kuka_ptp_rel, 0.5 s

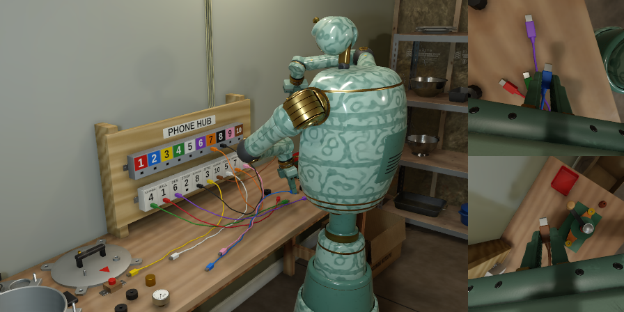R joints 127 60 -126 100 -127 92 -125, 510 -429 387, 30 -29 -91, -69 -72 0, 14. L joints 56 -2 -95 79 86 -81 -20, 300 -124 75, -13 -22 -97, -80 60 -2, 15. Torso joints 449. Base. Camera -653 1362 818, 62 -72 -32, -76 -65 -2

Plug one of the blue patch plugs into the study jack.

R: PTP_REL {A1 0.02, A2 0.09, A3 -0.01, A4 0.02, A5 -0.01, A6 -0.03, A7 -0.04}
R: GRIP(0.2)
L: PTP_REL {A1 2.46, A2 25.47, A3 2.97, A4 33.28, A5 -8.82, A6 -0.06, A7 39.43}
L: GRIP(0.0)
